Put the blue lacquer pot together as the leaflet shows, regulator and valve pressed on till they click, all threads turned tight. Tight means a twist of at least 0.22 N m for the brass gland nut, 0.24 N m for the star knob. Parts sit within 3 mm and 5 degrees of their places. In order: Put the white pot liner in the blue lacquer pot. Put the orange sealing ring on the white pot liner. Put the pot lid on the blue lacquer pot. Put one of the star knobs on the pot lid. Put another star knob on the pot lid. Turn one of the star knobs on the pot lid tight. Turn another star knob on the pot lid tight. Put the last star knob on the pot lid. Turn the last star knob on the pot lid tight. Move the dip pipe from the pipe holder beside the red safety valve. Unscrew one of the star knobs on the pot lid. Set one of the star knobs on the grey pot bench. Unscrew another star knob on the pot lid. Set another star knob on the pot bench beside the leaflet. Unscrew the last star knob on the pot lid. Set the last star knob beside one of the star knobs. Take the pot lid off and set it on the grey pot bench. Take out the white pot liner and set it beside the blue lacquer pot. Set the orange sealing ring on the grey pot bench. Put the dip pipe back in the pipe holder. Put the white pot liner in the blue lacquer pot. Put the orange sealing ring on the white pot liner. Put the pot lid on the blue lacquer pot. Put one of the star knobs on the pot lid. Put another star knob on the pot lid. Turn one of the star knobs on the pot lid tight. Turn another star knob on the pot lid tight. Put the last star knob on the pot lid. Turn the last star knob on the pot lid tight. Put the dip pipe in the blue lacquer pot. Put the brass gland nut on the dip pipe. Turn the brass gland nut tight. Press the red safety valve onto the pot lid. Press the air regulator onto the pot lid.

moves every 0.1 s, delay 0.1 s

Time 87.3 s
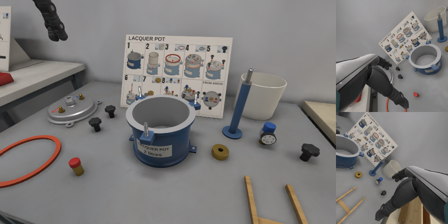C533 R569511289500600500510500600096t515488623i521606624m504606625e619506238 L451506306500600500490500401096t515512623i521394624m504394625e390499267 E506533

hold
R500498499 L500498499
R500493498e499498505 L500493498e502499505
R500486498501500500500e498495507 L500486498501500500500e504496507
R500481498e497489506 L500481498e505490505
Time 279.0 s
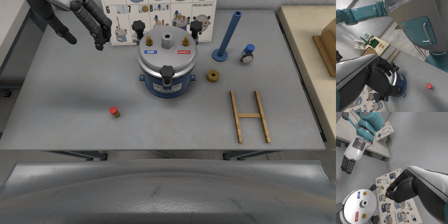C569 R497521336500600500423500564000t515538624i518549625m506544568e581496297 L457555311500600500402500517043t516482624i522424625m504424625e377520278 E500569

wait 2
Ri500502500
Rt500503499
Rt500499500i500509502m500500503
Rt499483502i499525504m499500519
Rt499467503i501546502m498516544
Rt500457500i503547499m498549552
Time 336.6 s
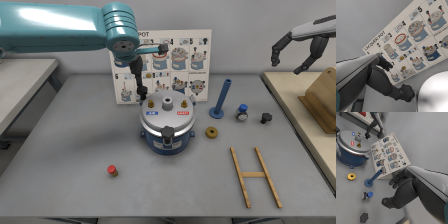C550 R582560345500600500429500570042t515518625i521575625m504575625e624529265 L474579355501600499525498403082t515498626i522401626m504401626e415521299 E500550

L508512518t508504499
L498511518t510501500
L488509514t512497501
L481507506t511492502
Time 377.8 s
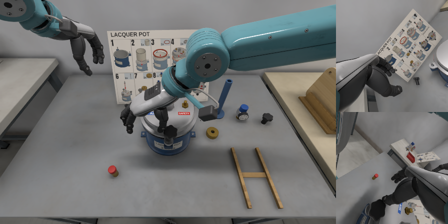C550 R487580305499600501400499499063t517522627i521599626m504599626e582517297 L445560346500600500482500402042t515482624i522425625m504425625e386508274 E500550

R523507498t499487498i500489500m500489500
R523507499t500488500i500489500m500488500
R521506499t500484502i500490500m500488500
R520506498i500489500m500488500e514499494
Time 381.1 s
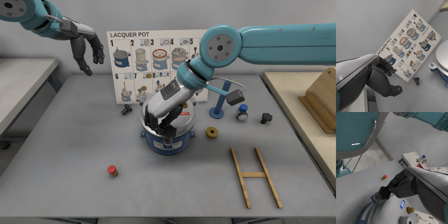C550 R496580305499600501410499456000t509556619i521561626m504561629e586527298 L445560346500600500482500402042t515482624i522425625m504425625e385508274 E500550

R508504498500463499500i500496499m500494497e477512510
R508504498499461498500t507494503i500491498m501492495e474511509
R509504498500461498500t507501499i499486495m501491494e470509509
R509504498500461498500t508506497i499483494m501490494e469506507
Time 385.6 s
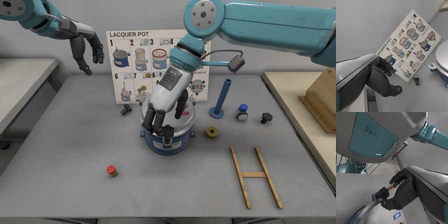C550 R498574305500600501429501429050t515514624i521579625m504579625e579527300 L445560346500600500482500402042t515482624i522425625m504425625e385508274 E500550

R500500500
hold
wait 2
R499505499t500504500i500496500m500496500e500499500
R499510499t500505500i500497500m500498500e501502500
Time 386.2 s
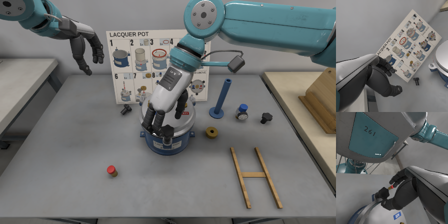C550 R498574304500600501429501430050t515514624i521579625m504579625e579527300 L445560345500600500482500402042t515482624i522425625m504425625e385508274 E500550

R499513499499499500500t500502500i500498500m500498500e499506501
R499514499t500503500i500498500m500498500e499507501
R499513498t501510499i500493499m500496499
R499511498500500501500t500502500i500498500m500499500
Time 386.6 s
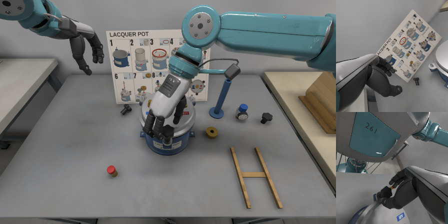C550 R498580304501600500430500429040t515520624i521574625m504575625e579529300 L445560345500600500482500402042t515482624i522425625m504425625e385508274 E500550

R499507499t500498500i500501500
R500503500
hold
hold
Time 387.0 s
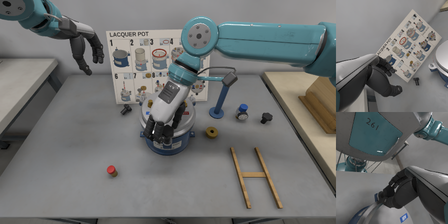C550 R497582304500600500429499429042t515518624i521575625m504575625e579530300 L445560345500600500482500402042t515482624i522425625m504425625e385508274 E500550

hold
R501500501500499499500t500504500i500496500m500495500
R502500502501498499500
R501500502501498500500t500504500i500496500m500495500
R500500501500498500500t500503500i500496500m500495500
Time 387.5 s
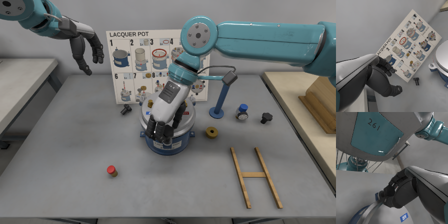C550 R498582304500600500431500427034t515522624i521571625m504570625e579530301 L445560345500600500482500402042t515482624i522425625m504425625e385508274 E500550

R500500500500497500500t500503500i500496500m500495500
R500500500500495500500t500503500i500496500m500498500
R501500501500494500500i500499500
R501500501500493500500t500509498i500495498m500497498
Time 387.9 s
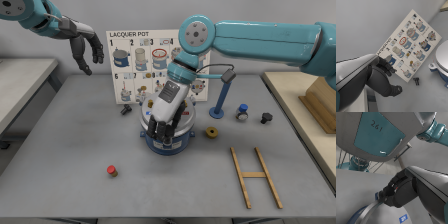C550 R498582304500600500436500423031t515523624i521570626m504569626e577531301 L445560345500600500482500402042t515482624i522425625m504425625e385508274 E500550

R500500501500490500500t501516496i499490497m500494497
R500500500500487500500t501517496i499489497m500493498
R500499500500484500500t501514497i499490498
R500499500500482499500t501511498i500492499m501495499e483498503
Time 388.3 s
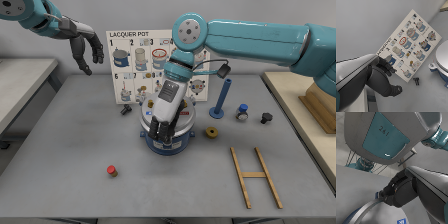C550 R498581304500600500451500413028t515525624i521569625m503568625e573532302 L445560345500600500482500402042t515482624i522425625m504425625e385508274 E500550

R500499500500480499500
R500500500500481500500
R500500500500488500500
hold
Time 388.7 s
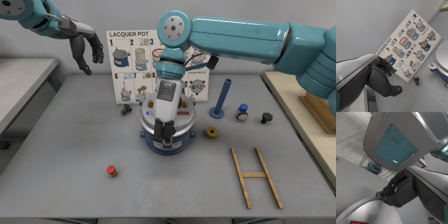C550 R498581304500600500474500403029t515524624i522568625m504568625e566532303 L445560345500600500482500402042t515482624i522425625m504425625e385508274 E500550

hold
hold
R501498500
R501497500
R501496501
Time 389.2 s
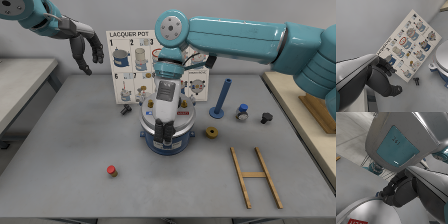C550 R498581304500600500474500403029t515524624i522568625m504568625e566532303 L445560345500600500482500402042t515482624i522425625m504425625e385508274 E500550

R500496501
R500496500
R500496500
hold
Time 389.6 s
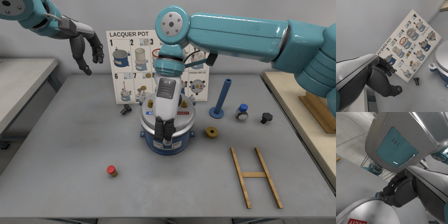C550 R498579304500600500474500403029t515524624i522568625m504568625e566531303 L445560345500600500482500402042t515482624i522425625m504425625e385508274 E500550

hold
hold
R500490500
R502481500e500487499
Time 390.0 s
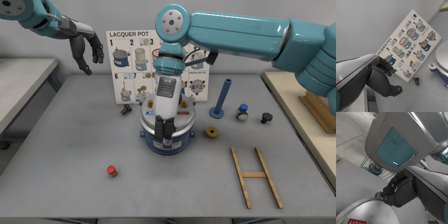C550 R498577304500600500474500403029t515524624i522568625m504568625e566530303 L445560345500600500482500402042t515482624i522425625m504425625e385508274 E500550

R511478502500503500500
R522483505500507500500
R537495508500512500500
R547508511500516500500e551504487
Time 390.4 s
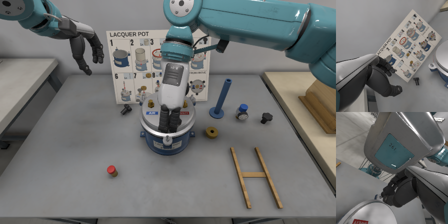C550 R507571306500600500465500406029t515524624i522568625m504568625e576527301 L445560345500600500482500402042t515482624i522425625m504425625e385508274 E500550

R552515512500518500500e554505482
R553515512500518500500t502514497i499492498
R553515511500517500500t502516496i499490497m500495498
R553516512500517500500t502517495i499489497m500494498
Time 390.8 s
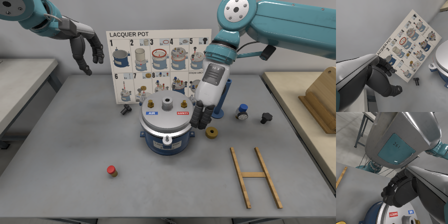C550 R529577311500600501442500419029t516525624i521568625m504568625e597531292 L445560346500600500482500402042t515482624i522425625m504425625e385508274 E500550

R553516512499518499500e538507473
R553515512500518499500t501514497i499491498m500495499e534505472
R553514512500518500500t501511497i499493498m500496499e531506471
R553515512500518500500e527507472
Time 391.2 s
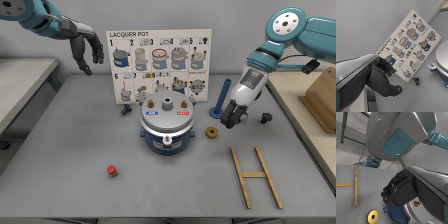C550 R549583316500600500425500434028t516525624i521568625m504568625e613534280 L445560346500600500482500402042t515482624i522425625m504425625e385508274 E500550

R553516512500518499500e522506475
R553516512500517499500m501496499e519506475
R553515512500518500500e516505477
R553515512500518500500
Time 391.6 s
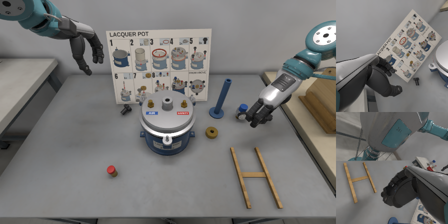C550 R572590321500600500410500456029t516524624i521569625m504568625e621537270 L445560346500600500482500402042t515482624i522425625m504425625e385508274 E500550

R552516512500518499500
R550517511500517499500t501513497i500491498m500495498
R543519509501514499500t501515496i500490497m500494498
R533522507501511499500t501517496i500489497
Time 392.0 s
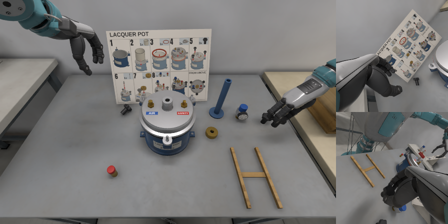C550 R593597326500600500402500481029t516524624i521569625m504568625e624540265 L445560345500600500482500402042t515482624i522425625m504425625e385508274 E500550

R521523505500507500500
R513522504500504500500t501515497i499491498
R507521502500503499500t501513497i499492498m501495499
R505522501t501511498i499493499m501496499e497504503
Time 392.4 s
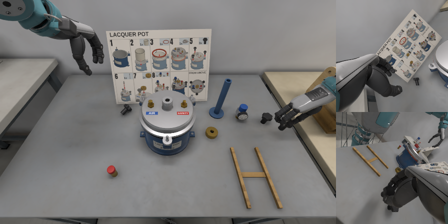C550 R602607328500600500400500491028t515525624i521568625m504568625e623543266 L445560345500600500482500402042t515482624i522425625m504425625e385508274 E500550

R502522501
R501518501501500500500i500492498
R500511500
hold
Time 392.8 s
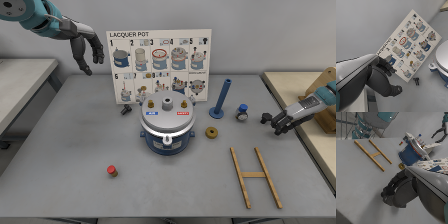C550 R603615328500600500400500491029t515524624i522568625m504568626e622546267 L445560346500600500482500402042t515482624i522425625m504425625e385508274 E500550

hold
hold
R500500500
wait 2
R500501500
R500503500
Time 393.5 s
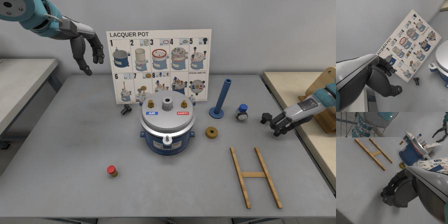C550 R602616328500600500400500491029t515524624i522568625m504568626e622546267 L445560346500600500482500402042t515482624i522425625m504425625e385508274 E500550

R500505500
R500505500
R500505500
R500505500
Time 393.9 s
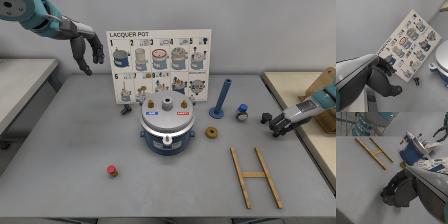C550 R603617328500600501400500491029t515524624i522568625m504568626e622547268 L445560346500600500482500402042t515482624i522425625m504425625e385508274 E500550

R500504500
hold
Rt501513497
Rt501515496i499492498m500495498
R500500500t501517496i499490498m500494498
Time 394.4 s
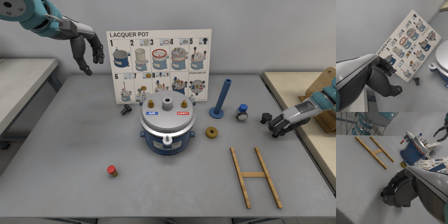C550 R603618328500600501400500491029t515524624i522568625m504568626e621547268 L445560346500600500482500402042t515482624i522425625m504425625e385508274 E500550

Ri499489497
hold
hold
hold
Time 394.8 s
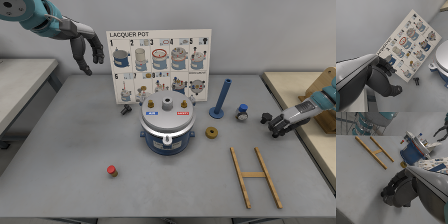C550 R603618328500600500400500491028t515525624i521568625m504568625e621547268 L445560346500600500482500402042t515482624i522425625m504425625e385508274 E500550

hold
Rt501511497i499493498m500496498
Rt500503500i500498500m500499500
Rt500499500i500501500m500501500
Rt500499500i500501500m500502500
Rt500498500i500502500m500502500
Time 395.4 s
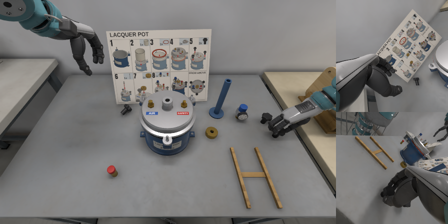C550 R602618328500600500400500491032t515523624i521570625m504569626e622547268 L445560346500600500482500402042t515482624i522425625m504425625e385508274 E500550

Rt500498500i500502500m500503500
Rt500493500i500507500m500508500
Rt500492500i500510500m500510500
Rt500493500i500508500
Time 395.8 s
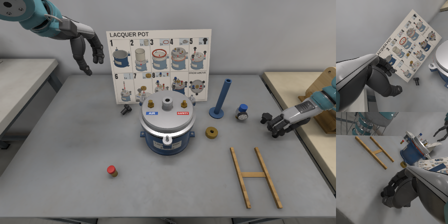C550 R602618328500600500400500491044t515517624i521576625m504576626e621547268 L445560346500600500482500402042t515482624i522425625m504425625e385508274 E500550

hold
hold
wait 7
R500499500
R500494500
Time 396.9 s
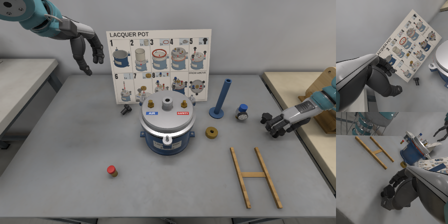C550 R602618328500600500400500491052t515514624i522580625m504580626e621547268 L445560346500600500482500402042t515482624i522425625m504425625e385508274 E500550

R500489500
R500485500
R500485500
R500486500
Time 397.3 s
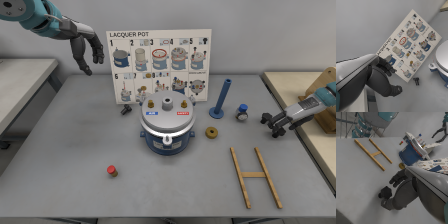C550 R602612328500600501400500491052t515514624i522580625m504580626e623545266 L445560346500600500482500402042t515482624i522425625m504425625e385508274 E500550

R500489500
R500494500
R500498500
hold
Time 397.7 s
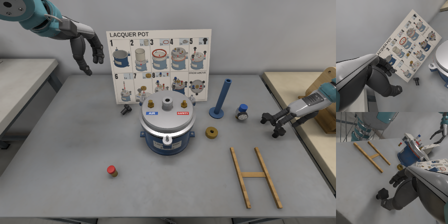C550 R602610328500600500400500491052t515514624i522580625m504580626e623544266 L445560346500600500482500402042t515482624i522425625m504425625e385508274 E500550

hold
R497491501 L508500498500501500500t500502500i499498500m500498500
R493481501 L518501495500502500500
R487469502 L530501491500503500500
R483460502 L539502488500503500500
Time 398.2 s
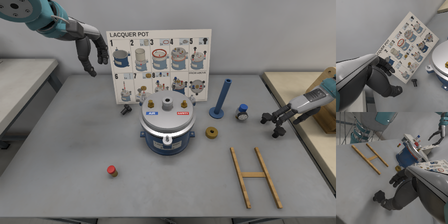C550 R599600329501600501400501491052t515514624i522580625m504580626e624541265 L454560343500600500479500402046t515484624i521423625m504423625e388506276 E500550

R481453503e501483500 L546502486500504500500e525488516
R481451503e499482502 L549502486500505500500e529488517
R480451503499500501500e497483505 L550502485500505500500e531489517
R479451503 L550503485500505499500e533490516
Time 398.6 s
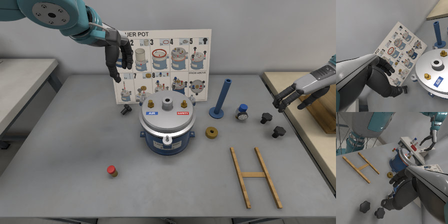C550 R590579330500600500400500491052t515514624i522580625m504580626e623534266 L475561337499600500472500404046t515484624i521423625m504423625e399502283 E500550

R480452503 L550503485500505499500
R482455502 L548503486500504500500
R486465502 L541506488500504500500
R490476501 L532510491
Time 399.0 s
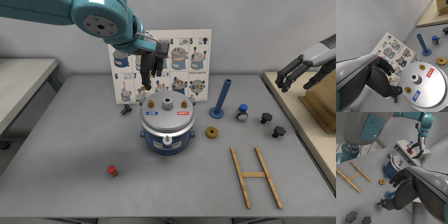C550 R584563331500600500400500491052t515514624i522580625m504580626e621529269 L492563332499600500467500406046t515484624i521423625m504423625e414499290 E500550

R494488501 L521515494500502499500
L512518497e512504506
R500500500 L504518499e507504504
L501516499e503506504
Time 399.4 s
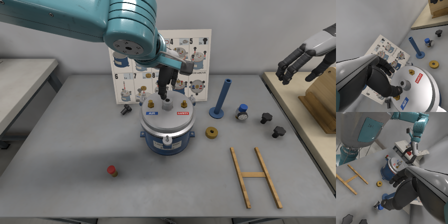C550 R583560331500600500400500491052t515514624i522580625m504580626e620528270 L498571330500600500466500406046t515484624i521423625m504423625e420501293 E500550

L500511499
hold
hold
hold
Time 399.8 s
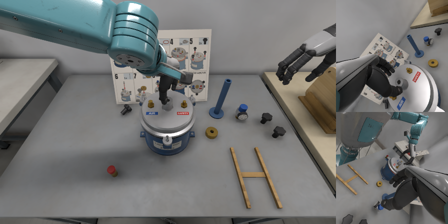C550 R583560331500600500400500491052t515514624i522580625m504580626e621528270 L498573330500600500466500406046t515484624i521423625m504423625e420503293 E500550

hold
L499506501t500494500i500504500m500505500
L499512501
L500516500i500504500m500505500
L500517500t500499500i500501500m500501500
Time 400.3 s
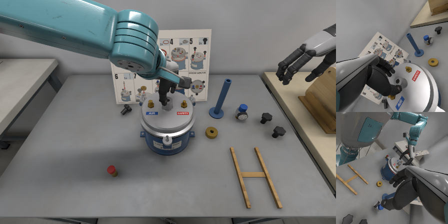C550 R583560331500600500400500491052t515514624i522580625m504580626e621528270 L498578330500600500466500406036t515478624i521427625m504428625e420505295 E500550

L500517500t500493499i500504500m500502500
L500515501t500499500i501500500m500501500
L500508501t500493499i500504500m500503499
L500503500t500502500i500500501m500499500
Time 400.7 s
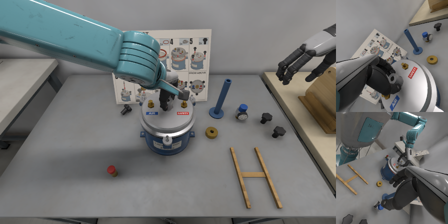C550 R583560331500600500400500491052t515514624i522580625m504580626e621528270 L498582330500600500466500406032t515476624i521429625m504429625e421508296 E500550

L500500500t500502500m500499500
Lt500503500i500499500
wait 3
Lt500498500i500503500m500502500
Lt500496500i500505500m500505500
